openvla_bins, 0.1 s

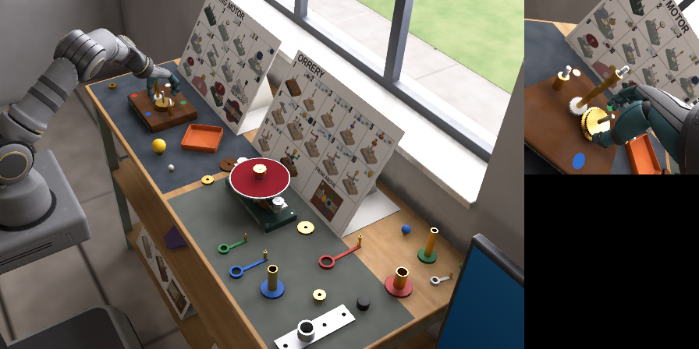R -294 -236 1730, 0 75 66, 84 -36 41, 54, tips 13 6 105, 20 72 105, 6 73 106. Base. Camera 1043, 0 -75 -66

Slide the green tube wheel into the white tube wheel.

128 121 121 128 128 128 171 128 128 128 128 128 128 128 128 128 128 128 128
